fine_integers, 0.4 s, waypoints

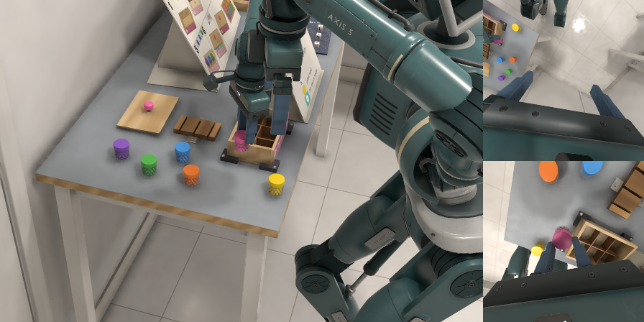R 359 -129 113, 1 1 -100, 33 -94 -1, 33. L 352 223 441, 0 0 -100, 0 100 0, 110. Base. Camera 470 1058 1024, -7 -77 -64, -100 4 5
35920,-12893,11277,-30875,-5314,-193,3347,35216,22336,44059,-21,31410,-17,11000,0,0,0

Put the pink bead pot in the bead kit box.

34932,-19609,10421,-30645,-6979,-186,5,35204,22334,44031,-25,31408,-4,11000,-10,-17,6
